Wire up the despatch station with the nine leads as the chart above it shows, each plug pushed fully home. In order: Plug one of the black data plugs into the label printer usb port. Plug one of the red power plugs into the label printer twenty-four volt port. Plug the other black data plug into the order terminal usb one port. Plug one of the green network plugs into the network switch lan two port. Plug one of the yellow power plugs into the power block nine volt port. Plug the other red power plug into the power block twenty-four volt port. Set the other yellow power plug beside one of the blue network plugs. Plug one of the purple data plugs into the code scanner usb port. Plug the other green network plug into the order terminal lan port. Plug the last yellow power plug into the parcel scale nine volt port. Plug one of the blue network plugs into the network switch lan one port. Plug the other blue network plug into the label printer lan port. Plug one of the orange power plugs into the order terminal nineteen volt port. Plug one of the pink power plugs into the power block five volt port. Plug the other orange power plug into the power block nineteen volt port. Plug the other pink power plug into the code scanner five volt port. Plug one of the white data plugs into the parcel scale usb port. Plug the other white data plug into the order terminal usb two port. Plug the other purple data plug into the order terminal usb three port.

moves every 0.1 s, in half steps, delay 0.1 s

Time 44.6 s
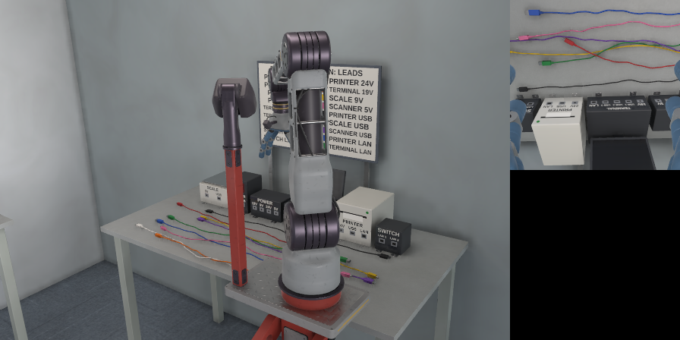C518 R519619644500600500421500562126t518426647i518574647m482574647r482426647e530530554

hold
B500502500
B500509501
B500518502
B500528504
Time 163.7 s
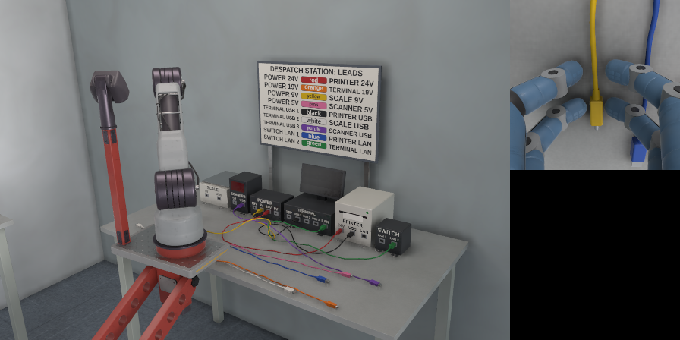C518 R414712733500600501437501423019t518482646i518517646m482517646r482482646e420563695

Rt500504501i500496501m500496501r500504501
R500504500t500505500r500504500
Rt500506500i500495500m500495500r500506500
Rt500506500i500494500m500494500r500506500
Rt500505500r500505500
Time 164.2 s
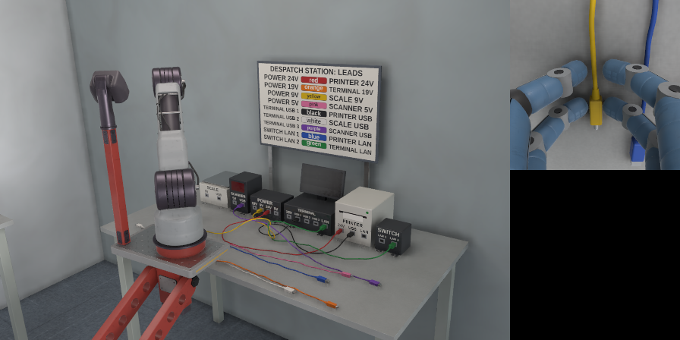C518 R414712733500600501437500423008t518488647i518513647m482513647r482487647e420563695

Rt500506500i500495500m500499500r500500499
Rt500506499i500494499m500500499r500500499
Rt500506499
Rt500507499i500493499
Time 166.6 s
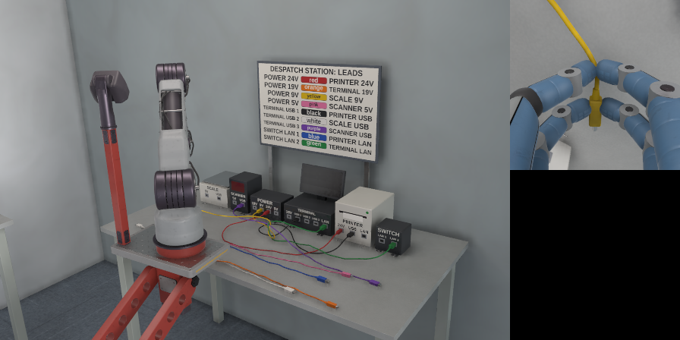C518 R419694754501600500400501505000t518494647i518508647m482511646r482489646e425560693

R513494551500564500500
R513496551502564501500
R514504554502560501500
R521526554501546498500
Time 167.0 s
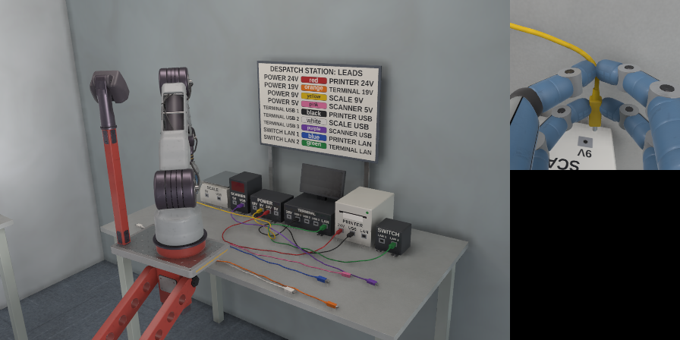C518 R422694765500600500413500549000t518494647i518508647m482511646r482489646e426565698

R526548550500530500500
R522552538500514500500
R514538525
R508520513
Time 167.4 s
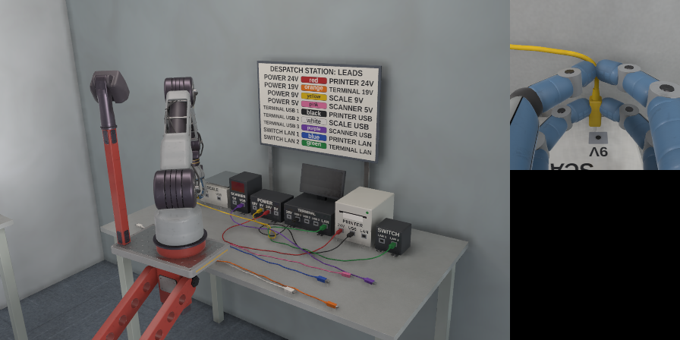C518 R427703773501600500420501560000t518494647i518508647m482511646r482489646e428574706

hold
R500500500
hold
R500500500
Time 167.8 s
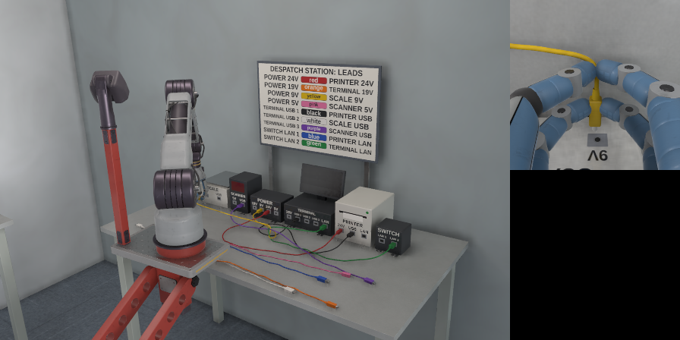C518 R427704774501600500420500560000t518494647i518508647m482511646r482489646e429575706

R504500505499498502500
R508500513497494505500
R510502517
R511500515499498502500
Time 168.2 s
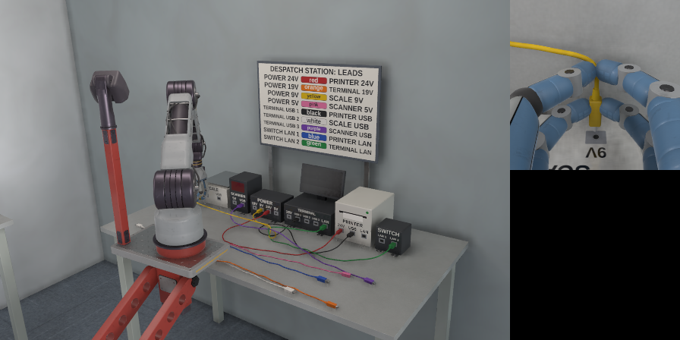C518 R428704776499600499419500558000t518494647i518508647m482511646r482489646e430576707

R511500515499498502500
R511500515
R511500515500500500500
R511500515
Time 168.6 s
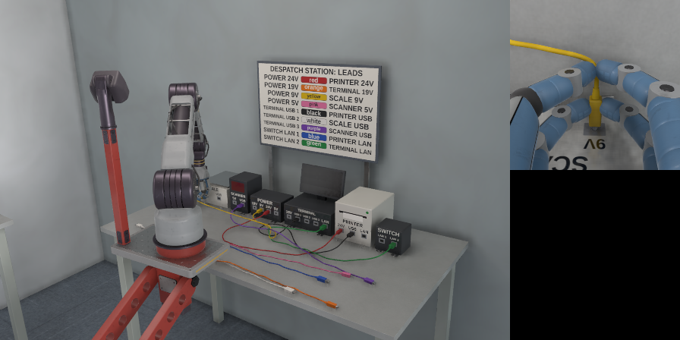C518 R430704778498600497418500557000t518494647i518508647m482511646r482489646e431579709

hold
R508498510
hold
hold
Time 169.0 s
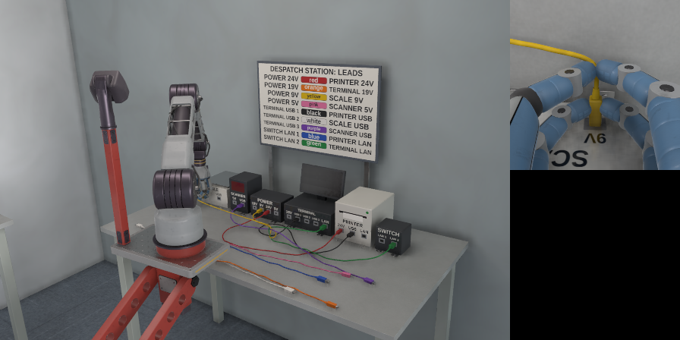C518 R431704779498600498418500557000t518494647i518508647m482511646r482489646e432580709

Ri500468480r500530483
R502500504t500516491i500476487m500477488r500523489
R500500503t500501497i500494496m500493497r500507497
R500500500t500491500i500507500m500504501r500496501
Rt501490500i500509500m500505501r500494501
Rt501491501i500510501m500505501r500494501
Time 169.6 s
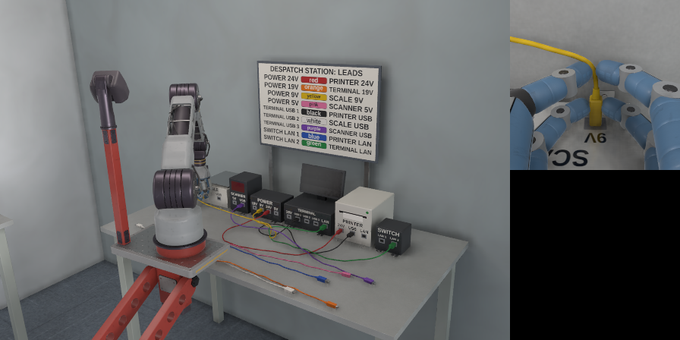C518 R431704779498600498418499557010t518486646i518513646m482514647r482486646e432579709

Ri500505500
Rt500499500i500501500m500501500r500499500
R500498500t500499500i500501500m500502500r500499500
R497482498t500496500i500504501m500505500r500496500
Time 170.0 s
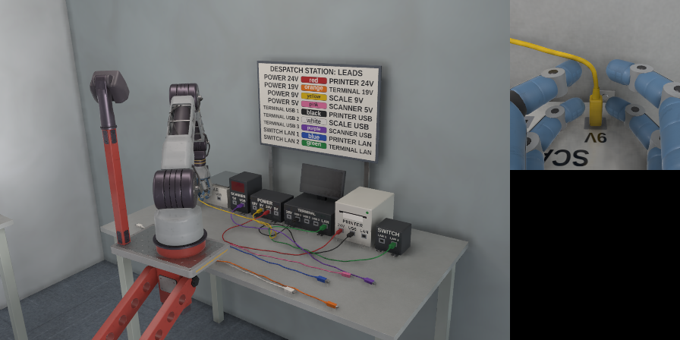C518 R431704779498600498418500557019t519482647i518517646m482517647r482483647e432579709

R492464487t500493500i500508501m500508500r500492500
R483448459500504500500t500491500i500510500m500510500r500490500
R483446427500508500500t500492500i500509500m500509500r500491500
R515462403500520500500
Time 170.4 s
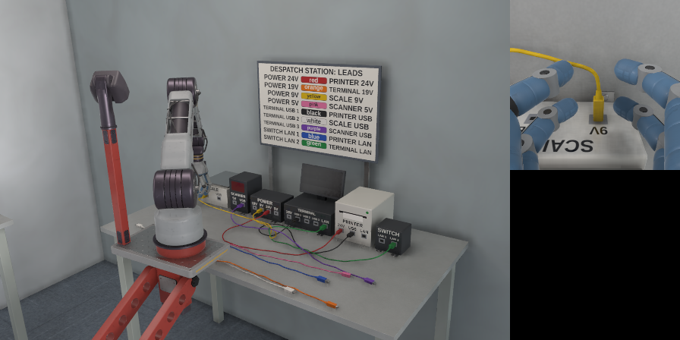C518 R428694771498600499420499560039t519472647i518527647m482527647r482473647e430569701

R553486390500530500500
R576498385498536499500
R579498384498536499500
R579500384498536499500
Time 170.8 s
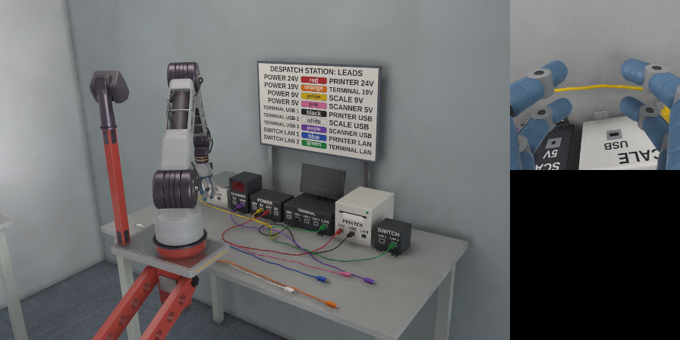C518 R442692747498600499436499577043t519470647i518529647m482530647r482470647e438556689

R579500384498536499500
R579500384498538499500
R580500385500538500500
R579500387500536500500
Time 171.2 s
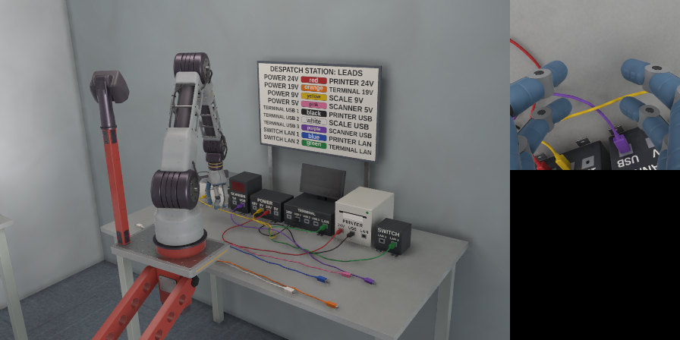C518 R458692723498600500460499591043t519470647i518529647m482530647r482470647e447548677

R579502387498536499500
R579500387497536498500
R582500387498536499500
R585500389498536499500
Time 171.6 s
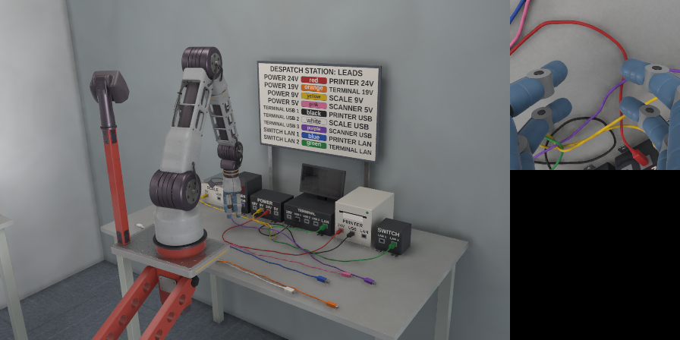C518 R475692699498600500485499599043t519470647i518530647m482530647r482470647e458543665

R589500394500536497500
R592500396500536497500
R594500397498536499500
R592502396497536498500
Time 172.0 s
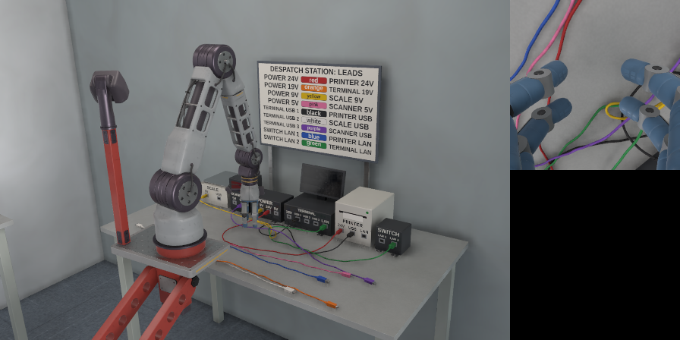C518 R494692676498600501512499599043t519470647i518530647m482530647r482470647e469542653

R587502390497536498500
R577500383498536499500
R568500379498536499500
R562506377497534498500
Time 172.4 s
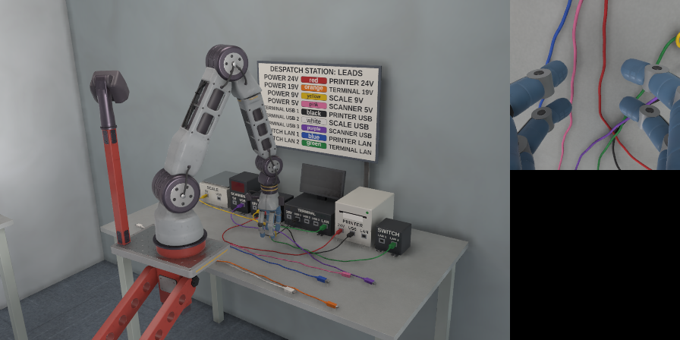C518 R510693652499600501537499593043t519470647i518530647m482530647r482470647e479542638

R563514378497532498500
R565524387498526499500
R563530400498520499500
R550528425497512500500
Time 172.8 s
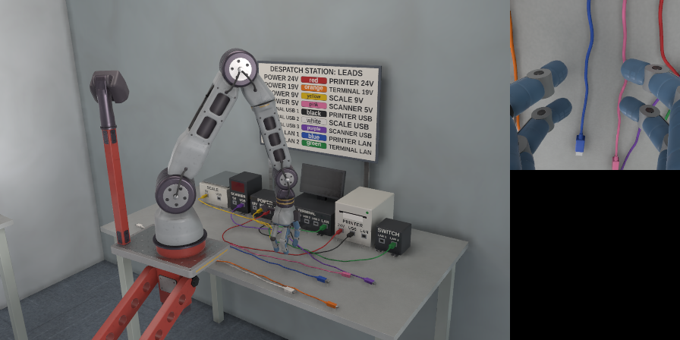C518 R522697628499600501555499584043t519470647i518530647m482530647r482470647e489546625

R533520453498508499500
R518512478
R507504493
hold
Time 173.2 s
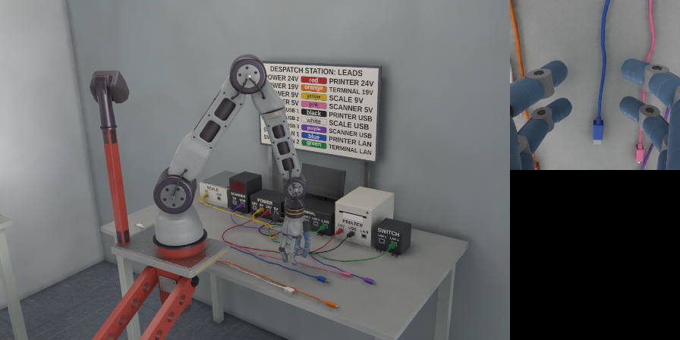C518 R527700622500600501558500581043t519470647i518530647m482530647r482470647e494548621

hold
hold
hold
R513504492497502500500t500504500i500496500m500495500r500504500
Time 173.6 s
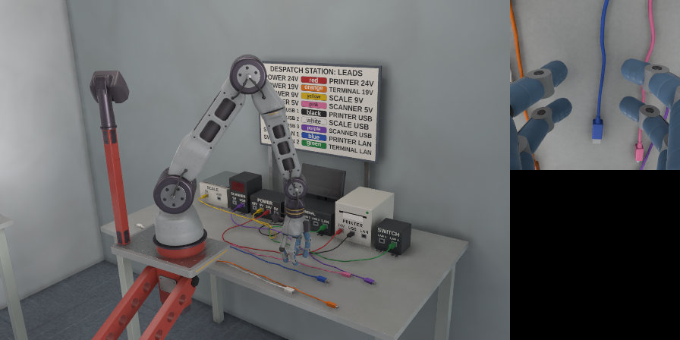C518 R527700622500600500558500581043t519470647i518530647m482530647r482470647e494548621

R530512482497504500500t500506500i500494500m500494500r500506500
R553522466500508500500t500506500i500494500m500494500
R568528455500510500500t500506500i500494500m500494500r500506500
R560538459500508500500t500503499i500496499m500496499r500504499
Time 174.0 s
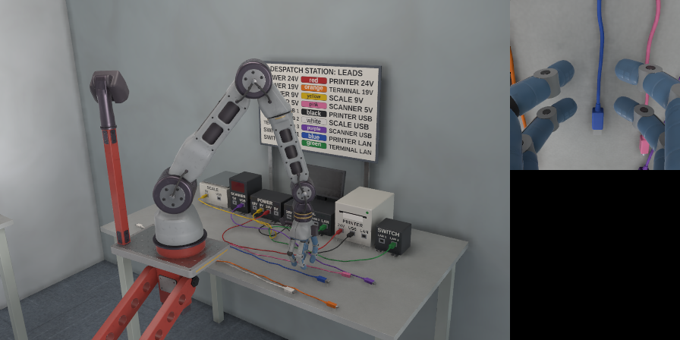C518 R537704615499600500562501579030t519477647i518523647m482523647r482476647e501554617

R540544474498506499500t500510496i500486495m500485495r500515495
R518540488t500501500i500498500m500498500r500501500
R507530497t500506498i500491497m500491497r500509497
R501516498t500497502i500505502m500505502r500495502
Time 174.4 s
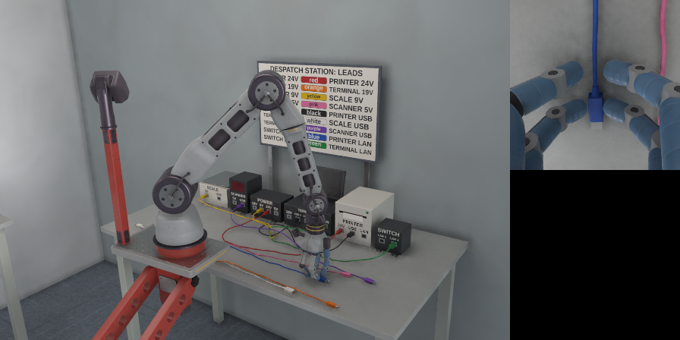C518 R542712612500600499564501577016t519483645i518515645m482515645r482484645e508561615

hold
Rm500506502r500494502
Rt500497501i500504501m500505501r500498501
Rt500501500i500501501m500501501r500501500
R499504502t500504500i500497501m500497501r500504500
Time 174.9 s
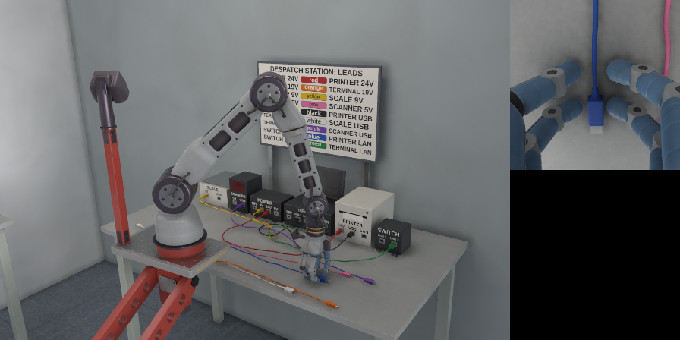C518 R542712611500600499564501577021t519481646i518518646m482519646r482480646e509561615

R499508502t500505500r500505500
Rt500504500i500496500m500496500r500504500
R498508499t500505500i500496500m500495500r500505500
Ri500496500r500505500
